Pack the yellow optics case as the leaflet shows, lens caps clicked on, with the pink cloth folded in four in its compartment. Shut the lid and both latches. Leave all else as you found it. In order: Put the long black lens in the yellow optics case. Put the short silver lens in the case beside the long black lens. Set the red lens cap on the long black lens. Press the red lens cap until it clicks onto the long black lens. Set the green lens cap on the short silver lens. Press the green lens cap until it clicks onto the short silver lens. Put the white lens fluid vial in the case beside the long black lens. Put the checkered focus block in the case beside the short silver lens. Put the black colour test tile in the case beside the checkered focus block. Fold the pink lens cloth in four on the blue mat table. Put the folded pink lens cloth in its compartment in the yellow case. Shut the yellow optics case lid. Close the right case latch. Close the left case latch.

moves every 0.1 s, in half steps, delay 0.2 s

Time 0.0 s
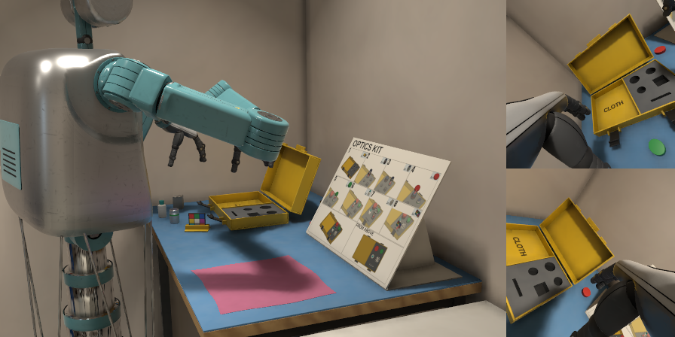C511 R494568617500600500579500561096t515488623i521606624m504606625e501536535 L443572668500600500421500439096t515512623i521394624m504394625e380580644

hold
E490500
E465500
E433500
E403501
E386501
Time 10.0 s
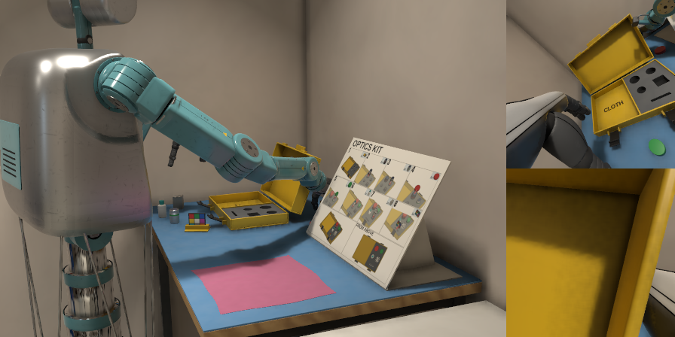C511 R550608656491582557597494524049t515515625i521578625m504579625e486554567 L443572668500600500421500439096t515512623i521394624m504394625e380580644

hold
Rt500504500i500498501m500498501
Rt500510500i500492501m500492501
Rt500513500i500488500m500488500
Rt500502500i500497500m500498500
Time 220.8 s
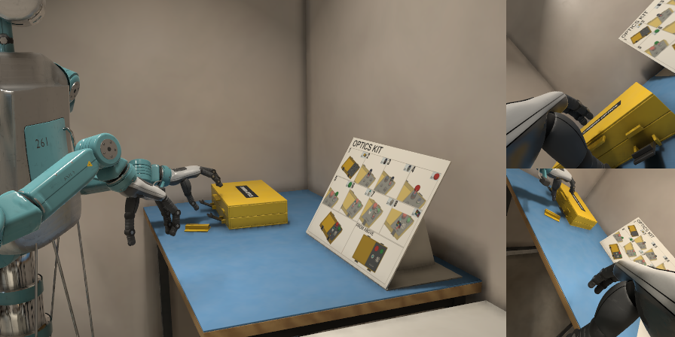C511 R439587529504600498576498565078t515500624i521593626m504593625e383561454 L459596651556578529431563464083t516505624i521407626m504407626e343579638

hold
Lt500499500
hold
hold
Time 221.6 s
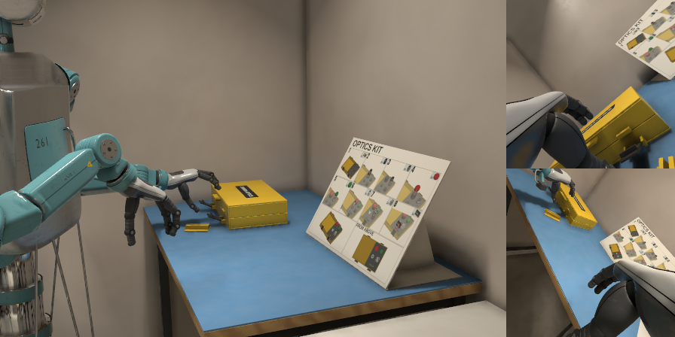C511 R439587529504600498576499565078t515500624i521593626m504593625e383561454 L458598647558576529432565465078t515500625i521407626m504407626e342578638

L534520492497500501500
L537506502495500509500
L534496507493500515500
L529490508492500518500
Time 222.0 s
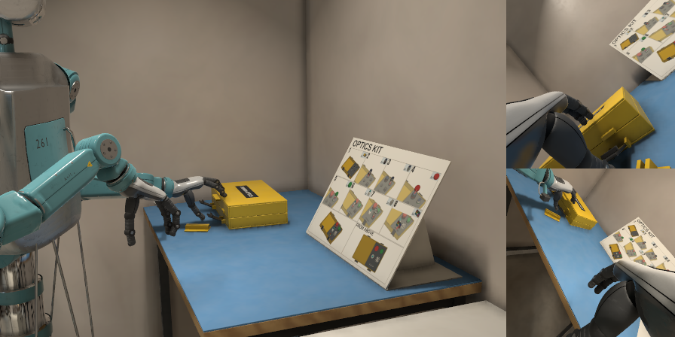C511 R439587529504600498576499565078t515500624i521593626m504593625e384561454 L464603643557577529431564466078t515500625i521407626m504407626e347580638

L525490506490500518500
L521490505490502516500
L517492506493502515500
L515494505493500515500t501499500
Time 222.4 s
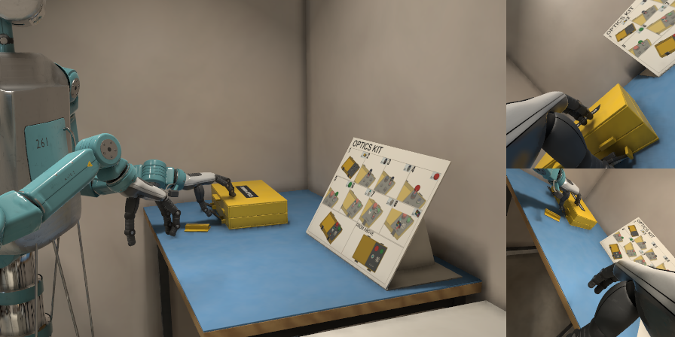C511 R439587529504600498576499565078t515500624i521593626m504593625e384561454 L469601645547585523424552462079t515500625i521407626m504407626e356580643

L515494505492500516500
L515494505492500516500
L513496504493500515500
L509504503494500513500
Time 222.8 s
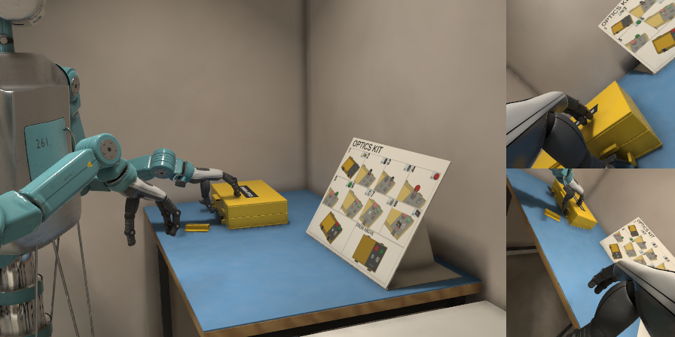C511 R439587529504600498576499565078t515500624i521593626m504593625e383561454 L472600646537591518418541460078t515500625i521407626m504407626e364579648

L506512502494500511500
L504516501495500509500
L501522503496500511500t500499499
Lt500501500i500504500m500506501
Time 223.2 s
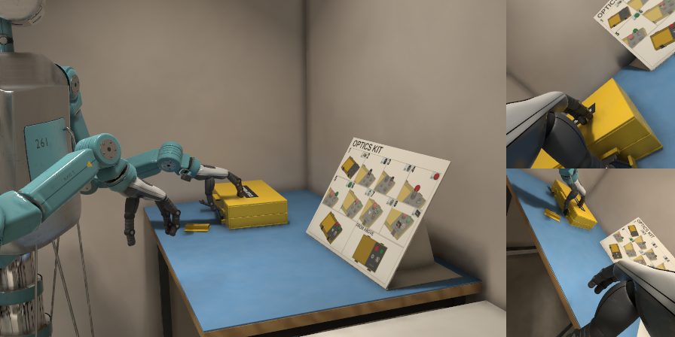C511 R439587528504600498576498565078t515500624i521593626m504593625e384561454 L474600646530594514415533458079t515500625i521407626m504406625e370578649

Li500510500
L499524502
Li500504500m500506501
Li500505500m500506501
